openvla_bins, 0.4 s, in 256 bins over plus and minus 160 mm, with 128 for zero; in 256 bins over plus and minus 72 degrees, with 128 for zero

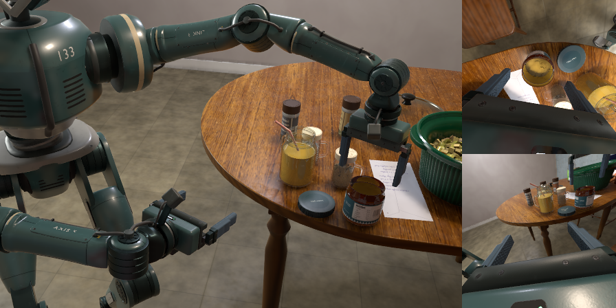R -50 104 912, 53 -27 80, 84 31 -45, 110. L 294 33 1003, -3 85 52, -79 -34 51, 110. Camera 674, 3 -85 -53

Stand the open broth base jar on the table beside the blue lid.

128 128 128 128 128 128 255 102 89 102 128 128 128 254
